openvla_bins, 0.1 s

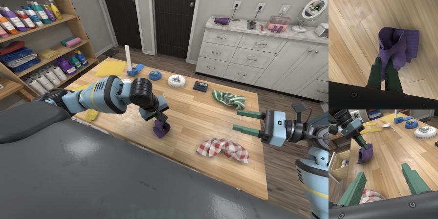R 280 40 434, -80 -18 58, 54 -65 53, 68. L -14 40 554, 29 46 84, -87 50 3, 8. Base. Head 22 52. Camera 1384, 0 -62 -79

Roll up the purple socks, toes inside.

128 128 128 128 128 128 158 124 130 127 131 129 119 10 128 128 128 128 128
